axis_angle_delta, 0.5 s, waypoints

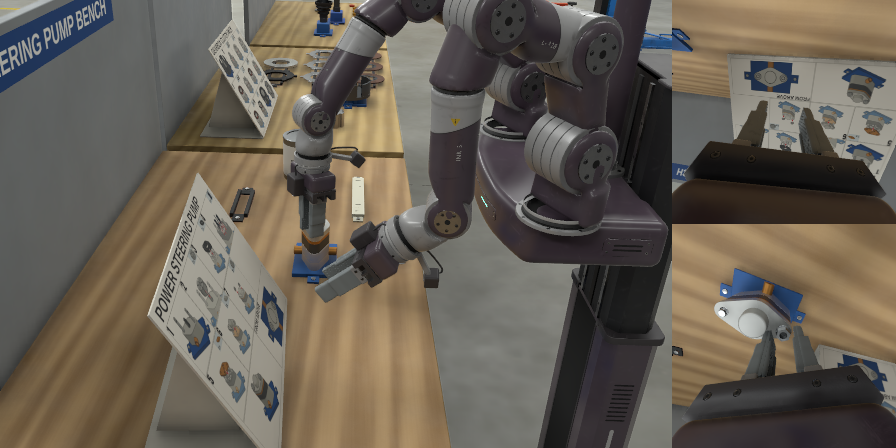R 457 -19 105, 1 0 -100, -51 86 0, 27. L 414 247 148, 75 -13 -65, 17 99 0, 45. Base. Camera 394 1160 729, 1 -89 -46, -100 -3 2

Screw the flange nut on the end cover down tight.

right position: -0.1 0.2 0.0; rotation: 0.00 0.00 1.00 22.8; gripper: 2.2
left position: 0.0 -0.1 0.0; rotation: 0.16 -0.20 0.97 0.4
base: 0.0 0.0 0.0
